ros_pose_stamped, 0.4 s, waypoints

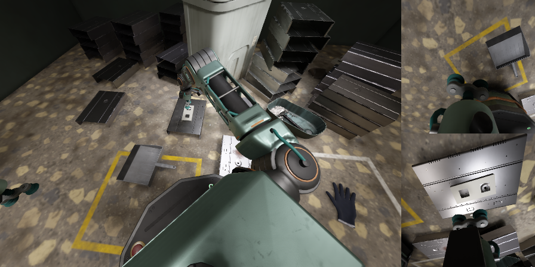R 666 -394 176, 0 0 -100, 69 -72 0, 40. L 480 308 396, 0 -1 -100, 0 -100 1, 40. Camera 105 -45 812, 43 -35 -83, -63 -78 0
right_pose: {position: {x: 0.6664, y: -0.3943, z: 0.1758}, orientation: {x: 0.929, y: 0.371, z: -0.002, w: 0.002}}
right_gripper: {position: 0.0400}
left_pose: {position: {x: 0.4796, y: 0.3077, z: 0.3956}, orientation: {x: 1.000, y: 0.000, z: 0.000, w: 0.003}}
left_gripper: {position: 0.0400}

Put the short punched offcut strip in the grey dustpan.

right_pose: {position: {x: 0.6789, y: -0.3935, z: 0.1094}, orientation: {x: 0.924, y: 0.383, z: 0.000, w: 0.006}}
left_pose: {position: {x: 0.4806, y: 0.3199, z: 0.3954}, orientation: {x: 1.000, y: 0.000, z: 0.000, w: 0.000}}
